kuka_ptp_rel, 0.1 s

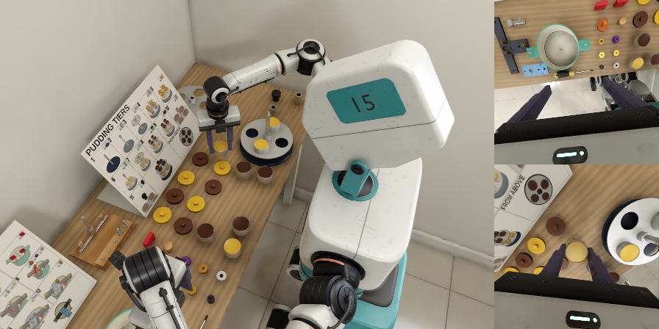R joints 103 38 -103 90 -80 85 -75, 506 -200 98, 0 1 -100, -82 -58 0, 52. L joints 130 75 -98 110 112 -115 39, 346 380 261, 0 0 -100, 0 -100 0, 128. Torso joints 300. Base. Camera 110 541 1123, 22 -55 -80, -92 -38 1

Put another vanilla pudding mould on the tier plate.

R: PTP_REL {A1 0.40, A2 3.60, A3 0.01, A4 1.94, A5 -0.51, A6 0.58, A7 -1.96}
R: GRIP(41.9)
